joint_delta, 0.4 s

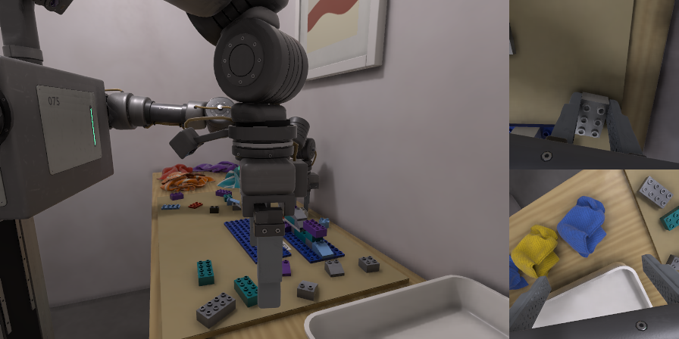R joints 127 42 -129 103 -73 23 145, 515 -367 196, 0 0 -100, 0 100 0, 110. L joints 91 -1 -145 23 -62 49 40, 709 243 34, 0 0 -100, 100 6 0, 31. Torso joints 658. Base. Camera 486 -653 361, 7 98 -20, 100 -7 -1

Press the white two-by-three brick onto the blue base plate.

R489485500519513495368500 L548525585551420436461470 B500500500
